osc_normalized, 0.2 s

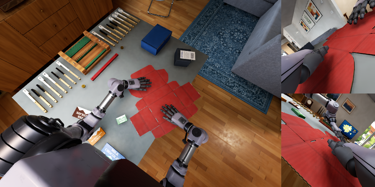R 377 -112 739, 8 31 -95, 23 92 32, 27, tips 55 104 74, 30 142 98, 5 150 105, -20 144 97, -44 122 85. L 446 200 738, 22 -21 -95, -70 65 -30, 28, tips 55 -104 75, 30 -142 99, 5 -153 102, -20 -144 98, -44 -122 85. Base. Camera 204 29 1522, 26 17 -95, 55 -84 0

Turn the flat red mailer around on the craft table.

[0.378, 0.003, 0.005, -0.011, -0.005, 0.286, 0.39, 0.000, 0.000, 0.000, 0.000, 0.000, 0.000, 0.000, 0.008, -0.007, 0.000, 0.000, 0.000, 0.000, 0.000, 0.000, -0.359, 0.094, 0.010, 0.002, 0.005, 0.415, 0.42, 0.000, 0.000, 0.000, 0.000, 0.008, 0.009, 0.000, 0.000, 0.000, 0.000, 0.000, 0.000, 0.000, 0.000, 0.000, 0.000, 0.000, 0.000]
